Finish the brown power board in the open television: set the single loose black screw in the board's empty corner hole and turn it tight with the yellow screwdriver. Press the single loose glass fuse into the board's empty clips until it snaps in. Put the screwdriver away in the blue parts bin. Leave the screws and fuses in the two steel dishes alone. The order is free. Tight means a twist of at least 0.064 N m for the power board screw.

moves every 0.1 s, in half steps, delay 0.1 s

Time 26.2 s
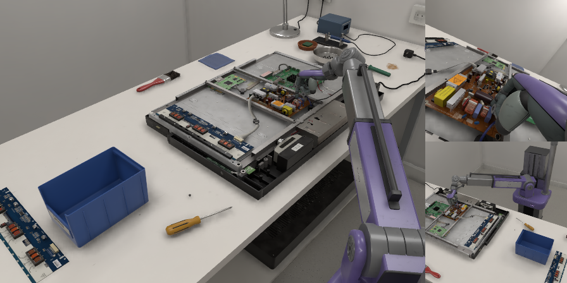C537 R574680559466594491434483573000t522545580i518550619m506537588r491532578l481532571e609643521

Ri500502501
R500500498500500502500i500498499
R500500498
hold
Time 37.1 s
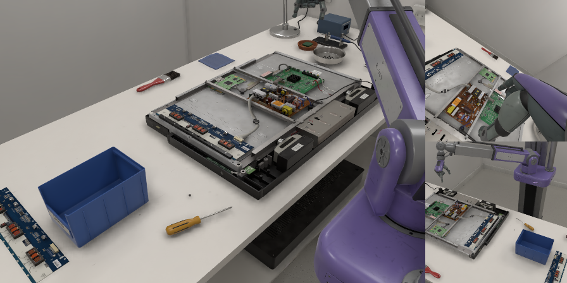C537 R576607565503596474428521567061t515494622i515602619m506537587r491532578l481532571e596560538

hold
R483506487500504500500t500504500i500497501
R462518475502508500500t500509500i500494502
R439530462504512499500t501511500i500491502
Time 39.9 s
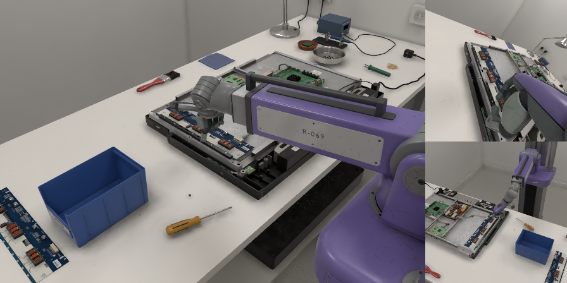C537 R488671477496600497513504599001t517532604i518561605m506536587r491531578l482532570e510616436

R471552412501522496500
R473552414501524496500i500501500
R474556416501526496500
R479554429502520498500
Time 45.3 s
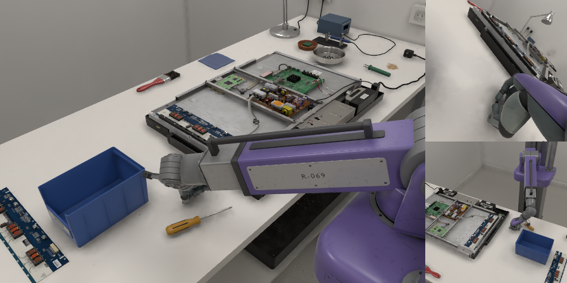C537 R479702451499600500536500593000t518538602i519558603m506535584r491530576l482531568e495642415

Rt499497502i499502501l500501502
hold
Rl500501502
hold
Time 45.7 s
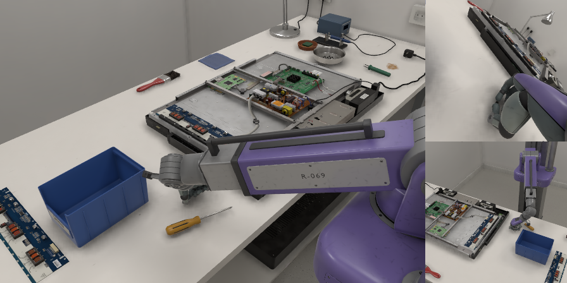C537 R479702451499600500536500593000t517536604i519559604m506536586r491531578l482532569e495642415

hold
Rl500500501
hold
hold
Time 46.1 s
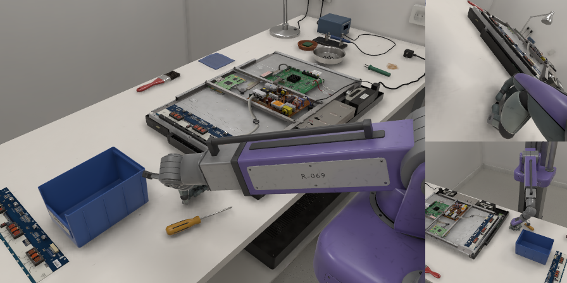C537 R479702451499600500536500593000t517536604i519559604m506536586r491531579l482532570e495642415

hold
hold
hold
hold
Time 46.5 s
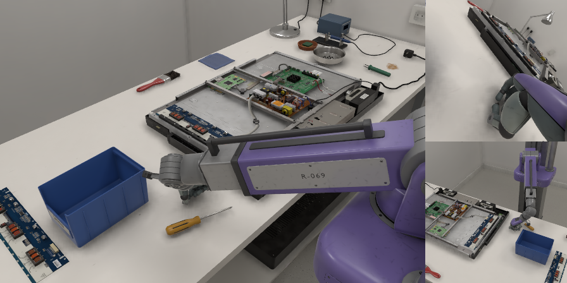C537 R479702451499600500536500593000t517536604i519559604m506536586r491531579l482532570e495642415

Ri500501501
hold
hold
hold
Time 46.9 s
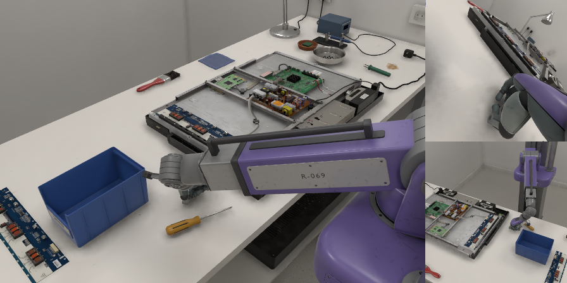C537 R479701451499600500536500593000t517536604i519560604m506536586r491531579l482532570e495642415

hold
hold
hold
hold
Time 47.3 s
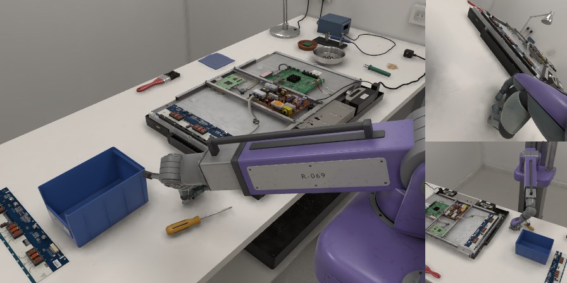C537 R479701451499600500536500593000t517536604i519560604m506536586r491531579l482532570e495642415

Ri499500500
hold
hold
hold
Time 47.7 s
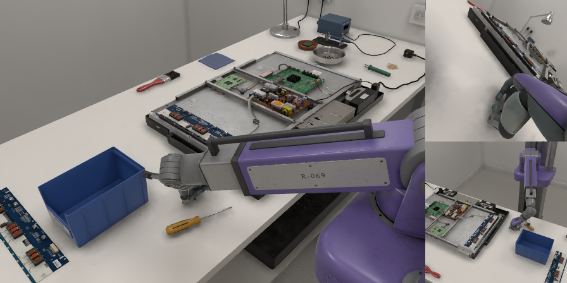C537 R479701451499600500536500593000t517536604i519560604m506536586r491531579l482532570e495642415

hold
hold
hold
hold
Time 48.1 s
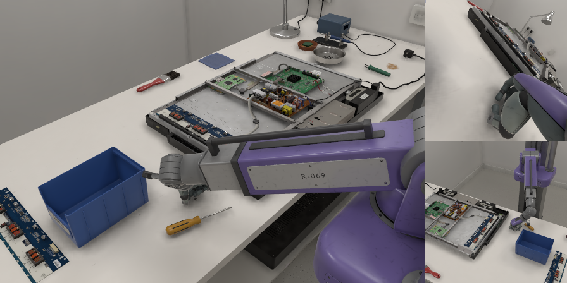C537 R479701451499600500536500593000t517536604i519560604m506536586r491531579l482532570e495642415

R502494500
R502486500
R502476502
R502470502i500499500
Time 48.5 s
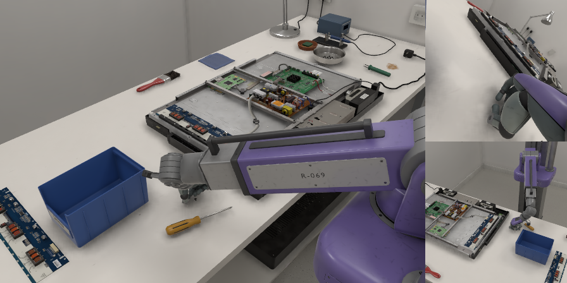C537 R479700451500600500536500593000t517536604i519560604m506536586r491531579l482532570e495640415

R502466500i500499500
R502466500i500500499
R502478502i500501500
hold
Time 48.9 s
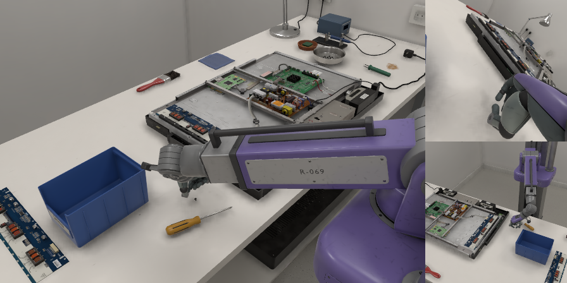C537 R479693451500600500536500593000t517536604i519559604m506536586r491531579l482532570e495635415

hold
hold
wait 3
R503500497499494494500t500498500i499502500
R505500495498488490500
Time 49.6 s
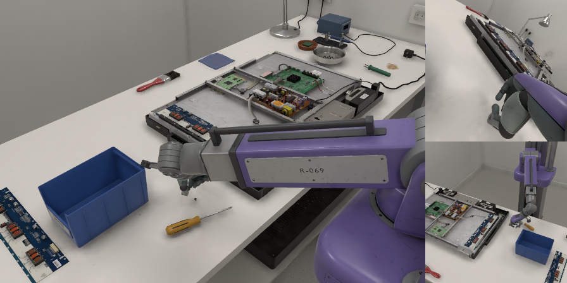C537 R479693451500600500536500593000t517536604i519560604m506536586r491531579l482532570e495635415

R509500492497480484500i500501500
R512502491495474478500
R512502489495472477500
R510502490495474478500
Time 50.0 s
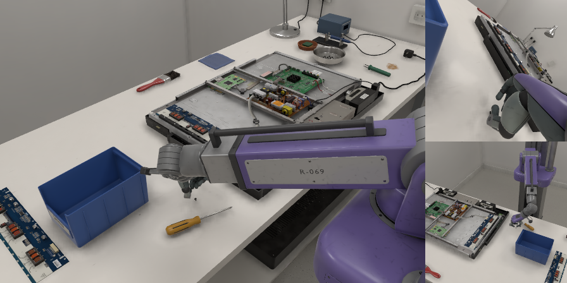C537 R481693449513599498520499598000t517534604i519561604m506536586r491531579l482532570e495636413

R509502492496478482500
R507500494497484486500
R505500497498490492500
hold
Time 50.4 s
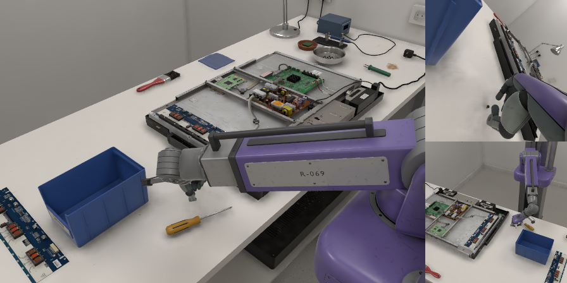C537 R483694448526597499506500600000t517534604i519561604m506536586r491531579l482532570e495637412

hold
hold
hold
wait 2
R502498500500508502500
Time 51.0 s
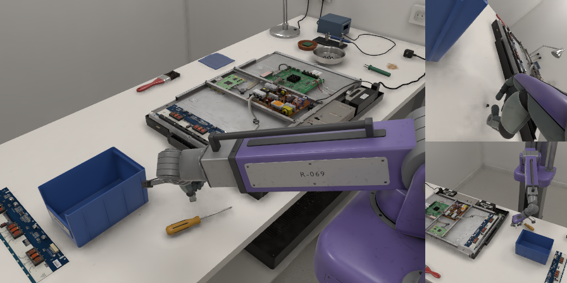C537 R483694447526597499505500600000t517534604i519561604m506536586r491531579l482532570e495637412

R502498500500516502500
R502498502498526502500
R502496502499532504500
R502496502499534504500
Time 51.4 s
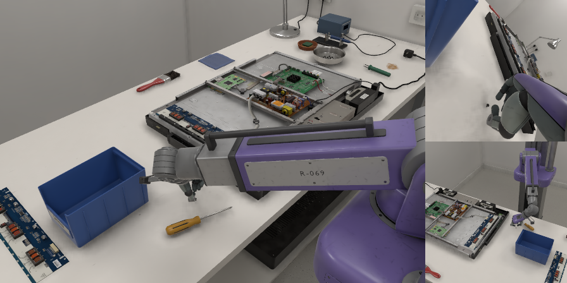C537 R483694447523597494522500598000t517534604i519561604m506536586r491531579l482532570e492636414

R502498502499536504500
R502498500499536504500
R502498500499536504500
R504498501499536504500
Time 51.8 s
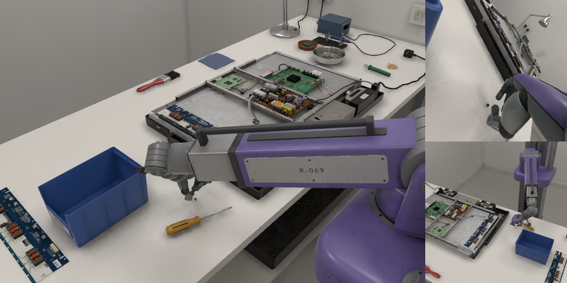C537 R483693447518598488547502588000t517534604i519561604m506536586r491531579l482532570e487636418

R504498501499534504500
R502498502499534504500
R502498500499536504500
R502498502499536504500
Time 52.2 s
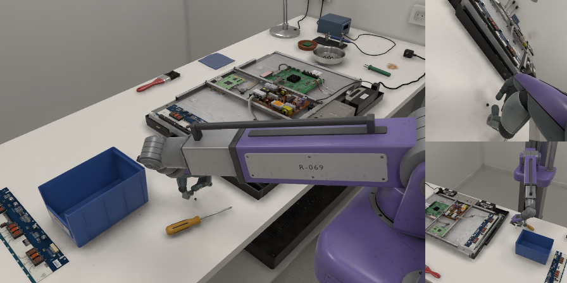C537 R483693447511598484568504573000t517534604i519561604m506536586r491531579l482532570e484636423

R504498501498534502500
R502500500496532501500
R502502500491528498500
R502512502484520491500
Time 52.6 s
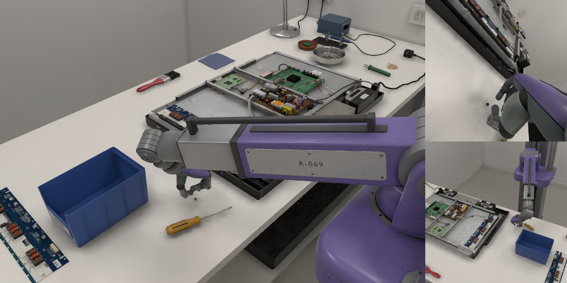C537 R483694446506598479583506555000t517534604i519561604m506536586r491531579l482532570e481636428

R500520502477512487500
R500520502477508487500
R500514502481504490500
R502506502489502494500
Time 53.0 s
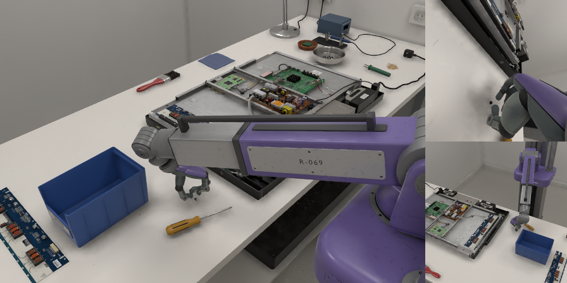C537 R483698446513593464588506548000t517534604i519561604m506536586r491531579l482532570e476641437

hold
hold
hold
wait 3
R503506503
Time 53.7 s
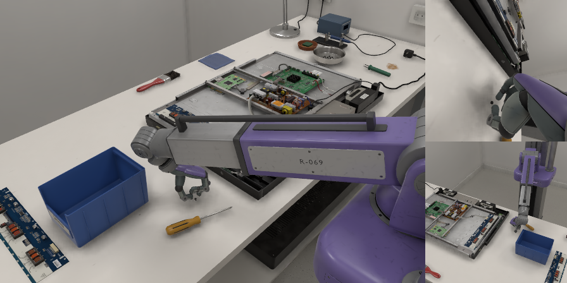C537 R483698446513592463588507547000t517534604i519561604m506536586r491531579l482532570e475641438

R501510506
R502510502
R502508500
R503504497
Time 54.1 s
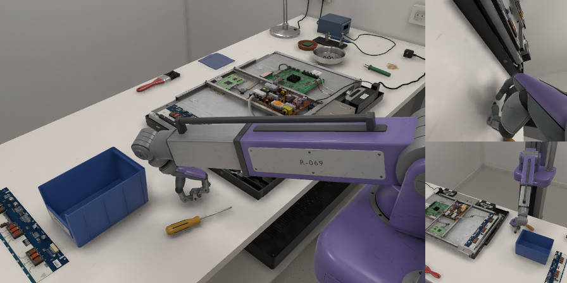C537 R483700446513592463588507547000t517534604i519561604m506536586r491531579l482532570e475643438

R502502500
R502500500
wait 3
Ri499501501
hold
hold
Rt500504500i500497500
Rt500505500i501496499
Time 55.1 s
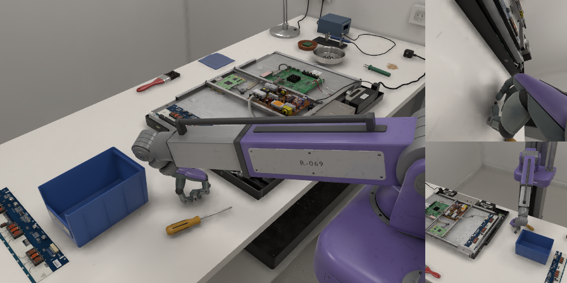C537 R483701446513592463588507547000t517535604i519560604m506536586r491531579l482532570e475644438

Ri501495499
Rt500503500i501495499
Ri500496499
Rt500498500i500499500
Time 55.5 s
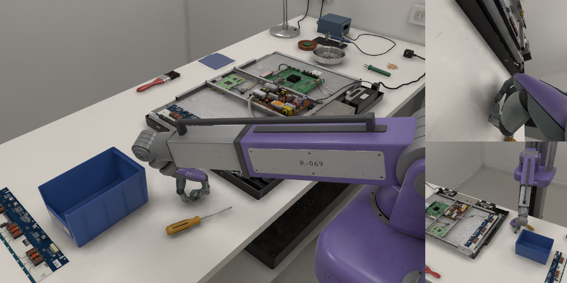C537 R483701446513592463588507547000t517539605i519555603m506536586r491531579l482532570e475644438

Rt500500498i500498499m500500498r500499497l501500499
Rt501502497i501498498m500498496r500499496l501499496
Rt501504497i501496497m500498496l502499496
Rt501504499m500498496r500499496l502499496
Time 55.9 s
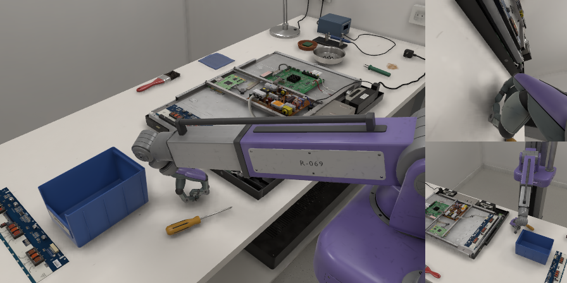C537 R483701446513592463588507547000t518539603i520554602m507534583r491531575l483531567e475644438

Ri500497499m500498496r500499496l501499496
Rm500499496r500499496l501499496
Rt500504498m500499496r500499496l501499496
Ri500497499m500499496r500499496l501500497
